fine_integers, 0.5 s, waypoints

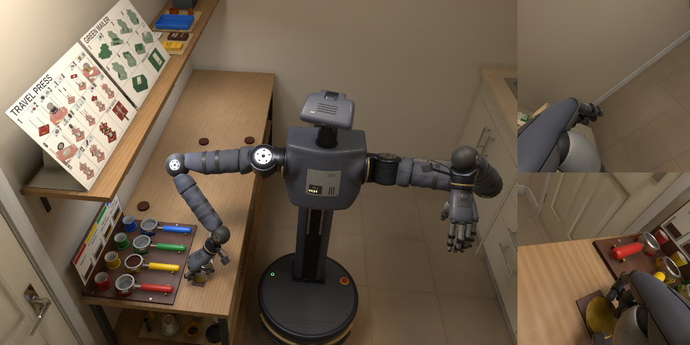R 333 -453 8, -1 0 -100, 49 -87 0, 30, tips 16 16 108, 16 77 109, 6 44 69, -10 41 61, -21 40 55. L 420 351 484, 0 0 -100, -100 0 0, 96, tips 15 12 123, 21 -106 124, 4 -106 125, -13 -107 122, -28 -104 102. Base. Camera 1293 -94 1440, -74 -9 -66, -12 99 -1
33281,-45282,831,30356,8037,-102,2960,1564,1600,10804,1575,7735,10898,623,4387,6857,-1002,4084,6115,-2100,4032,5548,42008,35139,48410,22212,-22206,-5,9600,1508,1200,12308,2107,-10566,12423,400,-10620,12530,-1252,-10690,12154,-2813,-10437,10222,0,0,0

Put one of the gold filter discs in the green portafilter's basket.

33252,-45338,1884,30355,8034,-96,1484,1595,1871,10769,1539,7477,10927,621,4385,6893,-1019,4043,6126,-2056,4031,5551,42009,35121,48428,22210,-22208,-1,9600,1508,1200,12309,2107,-10565,12424,400,-10619,12530,-1252,-10690,12154,-2813,-10437,10222,4,0,1
